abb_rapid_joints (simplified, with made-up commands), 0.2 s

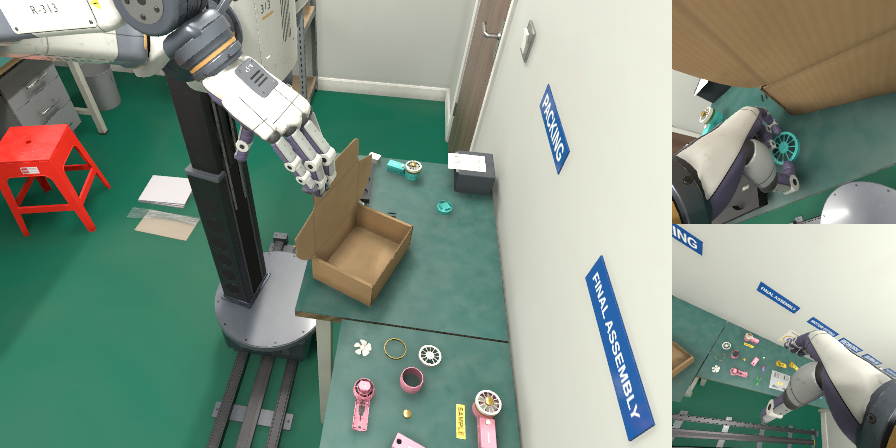R joints 43 123 -25 114 116 -63 9, 379 -472 608, 0 0 -100, 100 0 0, 96, tips 15 -12 123, 21 106 124, 4 106 125, -13 107 122, -28 104 102. L joints -20 7 -46 98 -45 -65 74, 279 33 0, 0 -1 -100, -97 -25 0, 28, tips 16 -17 107, 16 -77 107, 6 -44 74, -10 -40 66, -21 -39 59. Torso joints 895. Base. Camera 594 -854 965, -24 64 -73, 93 36 1
T_ROB_R: MoveAbsJ [43.4,122.8,-24.7,114.4,115.7,-63.3,9.1], v10, fine, tool0;
T_ROB_R: g_MoveTo 96.0;
T_ROB_R: Set_thumb [14.9,-12.0,123.1];
T_ROB_R: Set_index [21.1,105.6,124.2];
T_ROB_R: Set_middle [3.9,106.3,125.3];
T_ROB_R: Set_ring [-12.6,106.7,121.6];
T_ROB_R: Set_little [-28.2,104.4,102.2];
T_ROB_L: MoveAbsJ [-19.8,7.4,-46.3,98.5,-45.1,-65.0,73.8], v10, fine, tool0;
T_ROB_L: g_MoveTo 28.4;
T_ROB_L: Set_thumb [16.2,-17.1,106.5];
T_ROB_L: Set_index [16.3,-77.2,107.4];
T_ROB_L: Set_middle [6.5,-43.8,74.2];
T_ROB_L: Set_ring [-9.8,-40.1,66.3];
T_ROB_L: Set_little [-21.5,-39.2,59.5];
Set_torso [895.4];
Set_base [0.0,0.0,0.0];

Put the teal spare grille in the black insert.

T_ROB_L: MoveAbsJ [-19.8,7.4,-46.3,98.4,-45.1,-65.0,73.8], v10, fine, tool0;
T_ROB_L: g_MoveTo 13.2;
T_ROB_L: Set_thumb [16.1,-20.8,106.6];
T_ROB_L: Set_index [16.2,-73.4,106.3];
T_ROB_L: Set_middle [6.5,-43.8,72.1];
T_ROB_L: Set_ring [-9.8,-40.1,64.3];
T_ROB_L: Set_little [-21.5,-39.2,58.0];
